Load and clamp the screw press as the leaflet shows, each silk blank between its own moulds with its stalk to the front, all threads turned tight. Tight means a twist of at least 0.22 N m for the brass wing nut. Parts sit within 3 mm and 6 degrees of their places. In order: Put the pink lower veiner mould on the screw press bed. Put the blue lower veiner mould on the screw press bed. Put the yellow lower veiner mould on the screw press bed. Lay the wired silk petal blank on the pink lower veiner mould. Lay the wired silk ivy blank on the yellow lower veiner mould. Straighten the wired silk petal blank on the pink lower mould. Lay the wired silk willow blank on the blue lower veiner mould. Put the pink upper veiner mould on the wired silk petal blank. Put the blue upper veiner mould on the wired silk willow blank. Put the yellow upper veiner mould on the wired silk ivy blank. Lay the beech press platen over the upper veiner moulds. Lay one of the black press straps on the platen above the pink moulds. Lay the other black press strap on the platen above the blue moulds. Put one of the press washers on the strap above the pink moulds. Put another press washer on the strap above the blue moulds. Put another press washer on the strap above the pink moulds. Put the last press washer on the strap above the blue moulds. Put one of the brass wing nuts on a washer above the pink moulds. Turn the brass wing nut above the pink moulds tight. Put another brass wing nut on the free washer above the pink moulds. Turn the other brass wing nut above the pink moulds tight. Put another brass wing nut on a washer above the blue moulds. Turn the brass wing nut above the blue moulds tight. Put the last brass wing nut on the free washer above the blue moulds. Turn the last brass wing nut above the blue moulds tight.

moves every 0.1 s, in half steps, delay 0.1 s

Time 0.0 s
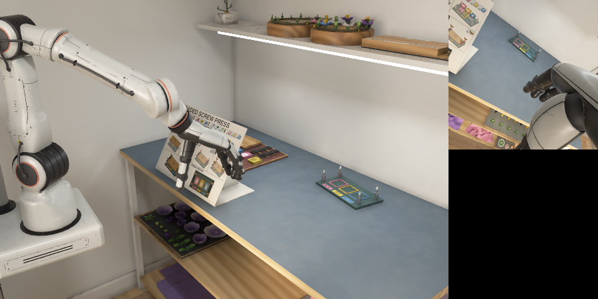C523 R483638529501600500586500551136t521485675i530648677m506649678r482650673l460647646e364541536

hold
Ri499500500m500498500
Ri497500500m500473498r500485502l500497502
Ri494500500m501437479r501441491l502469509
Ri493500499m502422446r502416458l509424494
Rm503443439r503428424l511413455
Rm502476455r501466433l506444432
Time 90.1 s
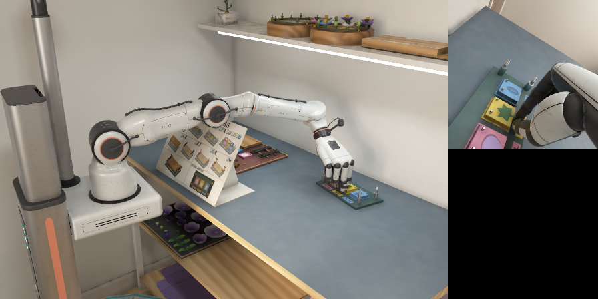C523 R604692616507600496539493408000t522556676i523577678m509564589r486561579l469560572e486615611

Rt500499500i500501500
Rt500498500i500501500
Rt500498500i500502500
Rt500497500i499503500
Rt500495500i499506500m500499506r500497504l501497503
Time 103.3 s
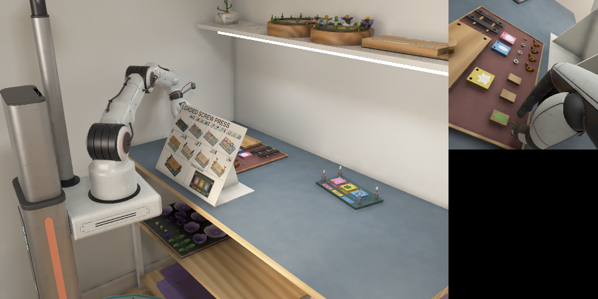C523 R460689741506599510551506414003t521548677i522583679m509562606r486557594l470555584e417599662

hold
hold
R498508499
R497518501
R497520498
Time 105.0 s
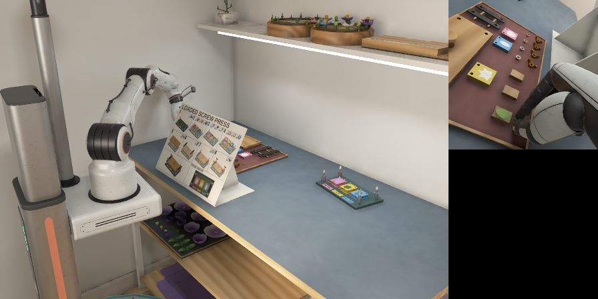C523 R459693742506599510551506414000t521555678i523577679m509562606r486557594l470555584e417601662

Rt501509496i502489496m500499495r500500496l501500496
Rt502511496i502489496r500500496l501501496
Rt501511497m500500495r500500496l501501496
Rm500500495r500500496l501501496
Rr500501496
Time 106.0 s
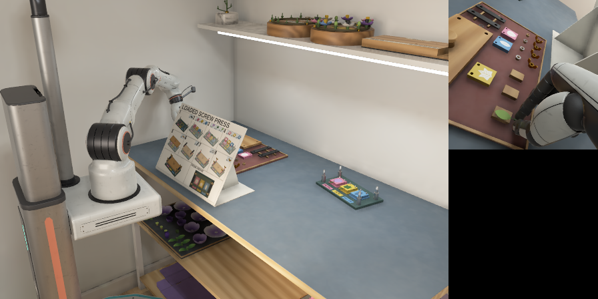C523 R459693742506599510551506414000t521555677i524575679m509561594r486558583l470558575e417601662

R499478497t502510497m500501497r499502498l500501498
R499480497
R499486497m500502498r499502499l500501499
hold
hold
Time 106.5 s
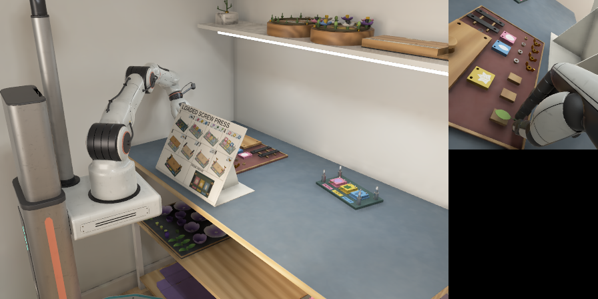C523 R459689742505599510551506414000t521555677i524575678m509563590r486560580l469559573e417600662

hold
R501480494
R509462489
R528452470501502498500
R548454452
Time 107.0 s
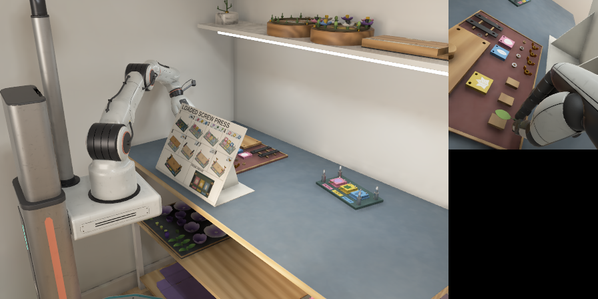C523 R461684740506599511551506414000t521555677i524575678m509564589r485560580l469559572e417597661

R566468436498502499500
R575484428
R577494424497502498500
R577492424497504498500
R580494424497504498500
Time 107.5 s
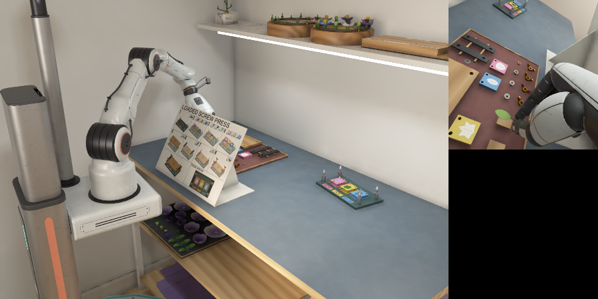C523 R480679722507599510549505413000t521555677i524575678m509564589r485560580l469559572e424581650

R579494425497504498500
R580494424
R578494423498502496500
R578494423496504495500
R579494425
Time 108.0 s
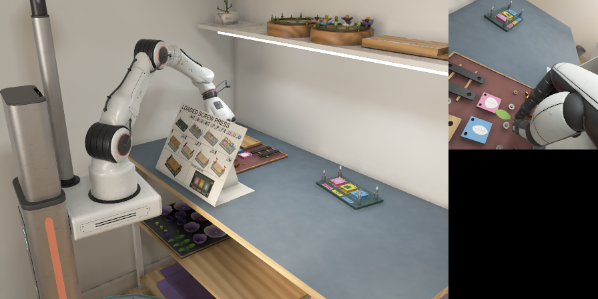C523 R503678701508599508547503412000t521555677i524575678m509564589r485560580l469559572e433572640

R578496427498504496500
R579496425496504495500
R579494425496504495500
R579494425
R579494425498504496500
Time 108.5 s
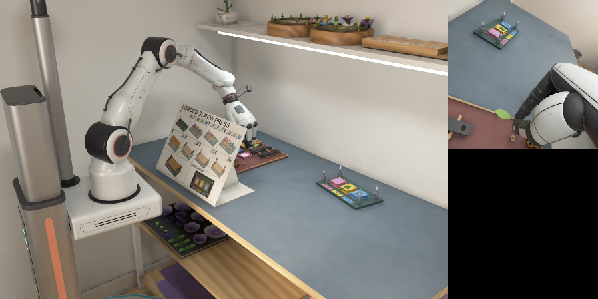C523 R527677679511599505544500410000t521555677i524575678m509564589r485560580l469559572e443569630

R577496424496504495500
R579496425496504495500
R577496424
R578494427498504496500
R578494427
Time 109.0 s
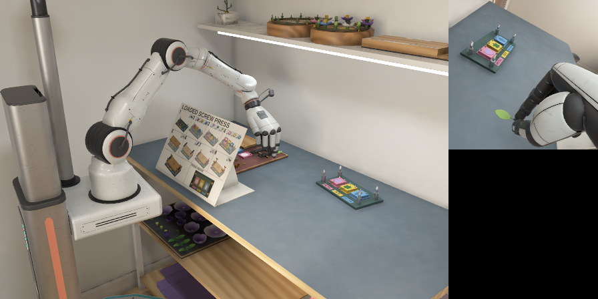C523 R549676659513599503541497409000t521555677i524575678m509564589r485560580l469559572e453570623

R579496425498502496500
R579496425496504495500
R578496427
R579494425498504496500t503511497i501491497r500501499
R577494424498504496500
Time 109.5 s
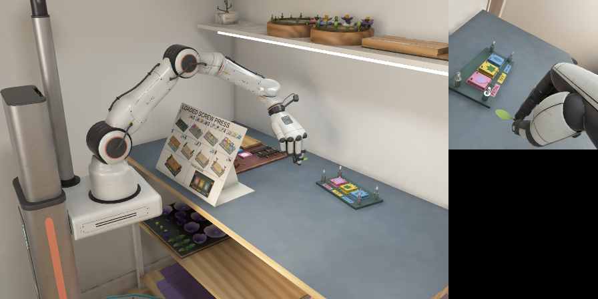C523 R569676640514599500539495408000t521555677i524575678m509564589r485560580l469559572e461574618

R578494427498502496500
R577496429498502496500
R578496427498502496500
R578496427498502496500
R578496427498502496500
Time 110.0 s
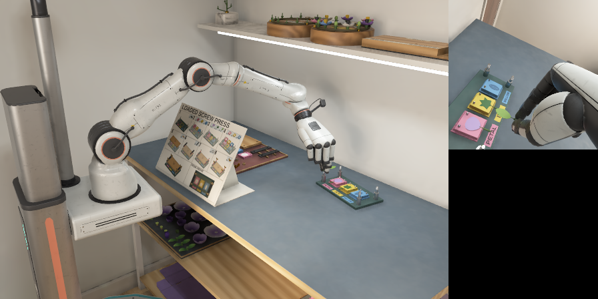C523 R591675620515599497537492407000t522556677i523576679m509564589r486561579l469559572e473583611

R576506428498502495500
R570518434498502495500
R553536452
R531548474
R513544489
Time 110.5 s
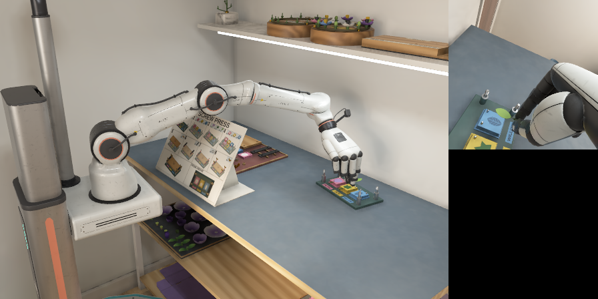C523 R610682602516599496535491407000t522556677i523576679m509564589r486561579l469559572e485605605

R504532498
R499516502499502497500
R499506502t501510497
hold
hold
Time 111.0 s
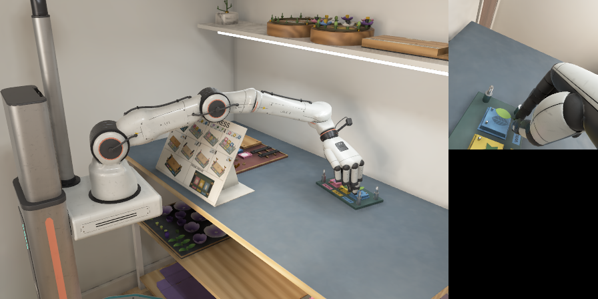C523 R611687602517598496534490407000t522556677i523576679m509564589r486561579l469559572e486608605

hold
hold
R495498502
hold
hold
R497496501
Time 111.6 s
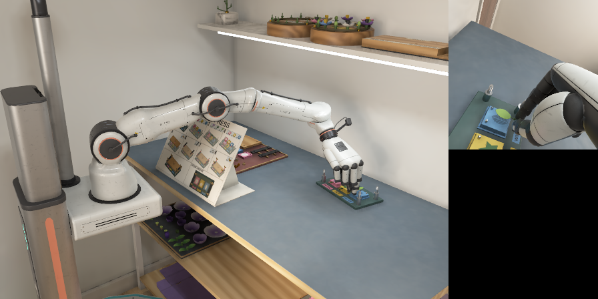C523 R610687602517598496534490407000t522556677i523576679m509564589r486561579l469559572e486607605

hold
R497500501500498500500
R497508501498494503500
R499512502496492507500
R499514502497494505500
R498512499
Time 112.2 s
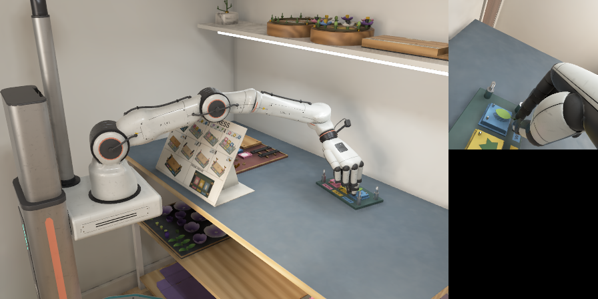C523 R610689603514599494538489408000t522556677i523576679m509564589r486561579l469559572e487610605

R498508499
R498506499
hold
hold
hold
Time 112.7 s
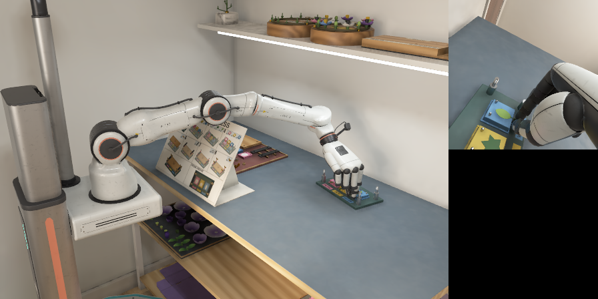C523 R610691603514599494539489408000t522556677i523576679m509564589r486561579l469559572e487610605

Rt501505498i501495498
R498500499t501500500i500499500
Rt500499500i500501500
Rt500498500i500502500
Rt500498500
R497494501t500498500i499503500
R497486501t500495500i499507500m500499506r500498505l501498504
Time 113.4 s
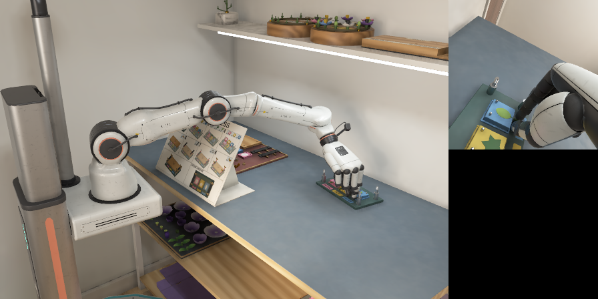C523 R610691603514599494539489408000t522553677i523578679m509564589r486561579l469559572e487610605

R497478501t500497500i499506500l500498504
R497470498m500498511r500498510l501497508
R497466498i500501500m500500506r500498507l500499505
R498476499m500502505r500500505l501499503
R497492501m500500503r500500503l501500502
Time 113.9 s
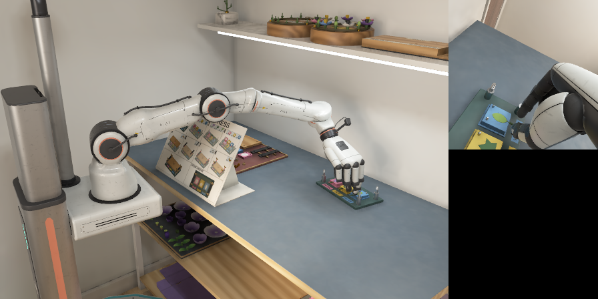C523 R610685603514599494539489408002t522549677i523583679m509562600r486558590l469556580e486607605

Rm500499505r500500503l501500502
Rl501500502
Rr500499502l500500503
hold
R498494499t500498500i500502500
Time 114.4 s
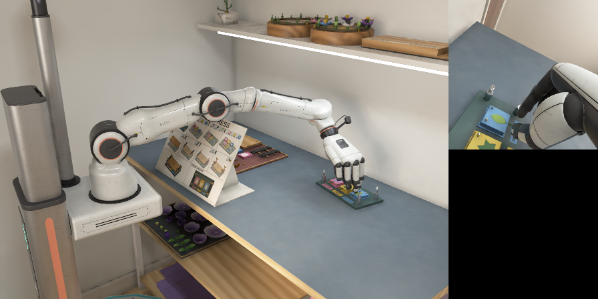C523 R610685603514599494539489408002t522549677i523583679m509562605r486557593l469556583e486607605

R498480499t500493500i499508500l501499501
R497462498t500487500i499513500
R494438503t500485500i499515500
R487424511502498501500
R472420530503498499500t500495500
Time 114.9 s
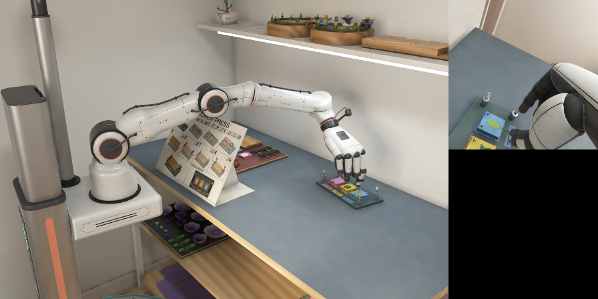C523 R609673604514599495539490409025t521534677i522599678m509562605r486557594l470555585e484601605

R454430548
R442454566501498498500
R433482573503498499500
R430496575502498501500
R431498576502498501500
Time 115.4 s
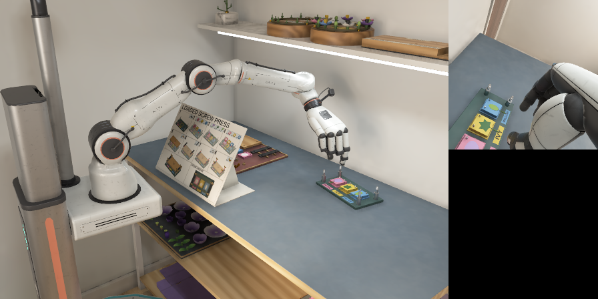C523 R594663622516599497541491409027t521533677i522600678m509562605r486557594l470555585e473583610

R431498576503498502500
R430498578504498500500
R430500578504498500500
R431500576503498502500
R431500576503498502500
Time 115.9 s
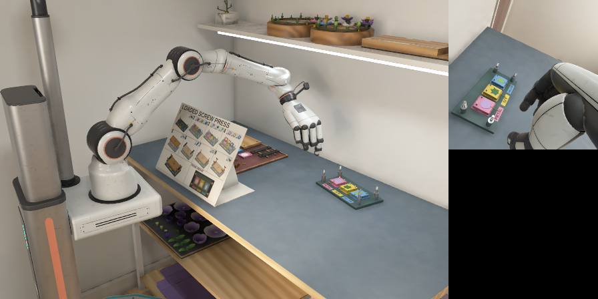C523 R575663643517599501543493410027t521533677i522600678m509562605r486557594l470555585e462574617

R431498576503496499500
R431498576503496499500
R431498576503498502500
R431500576503498502500
R432500574
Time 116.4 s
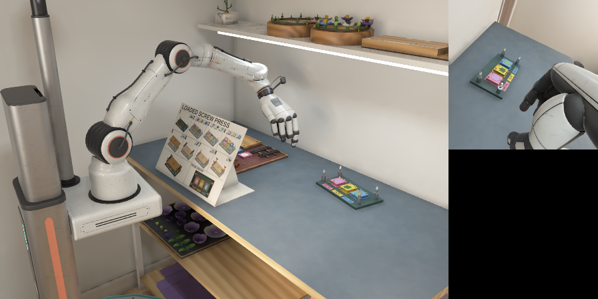C523 R557663665518598503545495411027t521533677i522600678m509562605r486557594l470555585e453571624

R431500576503498502500
R433500577504498500500
R443500564
R453498549502498501500
R475498525
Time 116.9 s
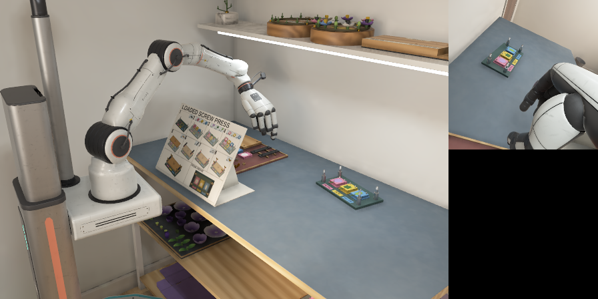C523 R541663683519598505546496411027t521533677i522600678m509562605r486557594l470555585e447572631

R493498505
hold
hold
hold
hold
hold
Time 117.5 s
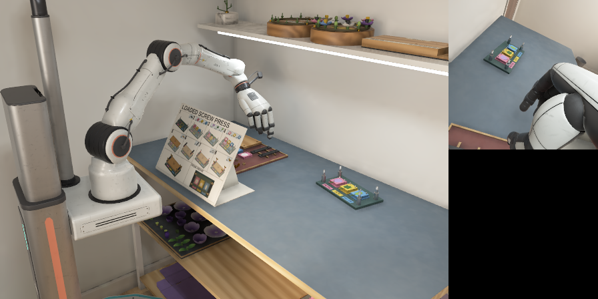C523 R539663686518598506546497411027t521533677i522600678m509562605r486557594l470555585e446572632

R502498497
hold
R500498496
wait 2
B501496503
B503483512
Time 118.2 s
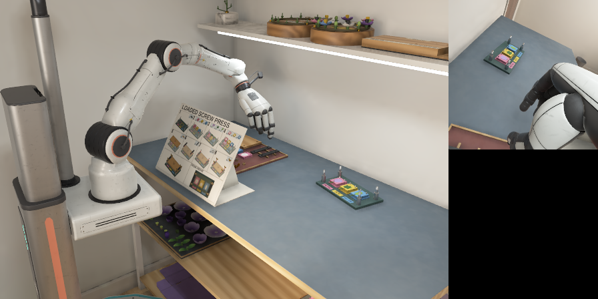C523 R540663685518598506546497412027t521533677i522600678m509562605r486557594l470555585e446572632

B506468524
B508457532
B509454534
B508459530
B505472521
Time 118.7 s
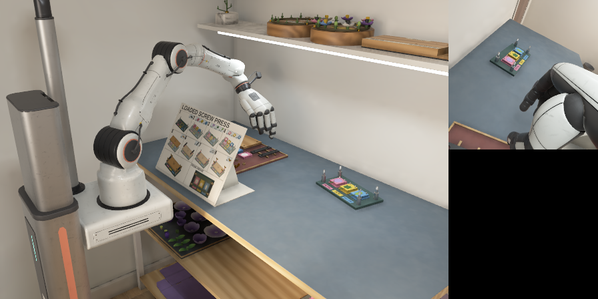C523 R541663685517598507554497416027t521533677i522600678m509562605r486557594l470555585e452572624

B502488511
hold
hold
hold
hold
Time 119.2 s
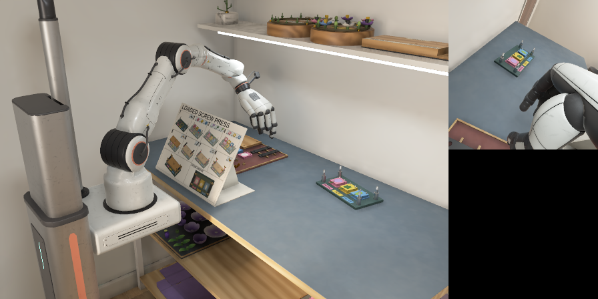C523 R541663686517598508558497418027t521533677i522600678m509562605r486557594l470555585e455572621

hold
hold
R488498506
R478500516
R466514525
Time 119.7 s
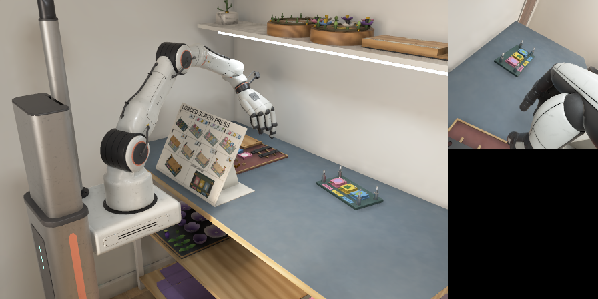C523 R539663687517598508557497418027t521533677i522600678m509562605r486557594l470555585e454572621

R460534530501498498500
R456552535503498500500
R452562537503498500500
R453564535503498500500
R456560532503498500500
